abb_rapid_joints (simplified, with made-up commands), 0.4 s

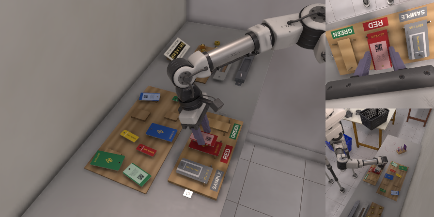R joints 42 108 -101 98 -60 91 42, 689 45 60, -32 -4 -94, -16 99 1, 43. Torso joints 611. Camera 463 538 689, 44 -58 -69, -82 -56 -5
MoveAbsJ [41.9,108.3,-101.1,98.0,-59.6,90.8,41.9], v10, fine, tool0;
g_MoveTo 43.4;
Set_torso [610.8];

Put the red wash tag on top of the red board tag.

MoveAbsJ [42.1,108.0,-101.2,98.3,-59.9,90.5,42.0], v10, fine, tool0;
g_MoveTo 40.6;
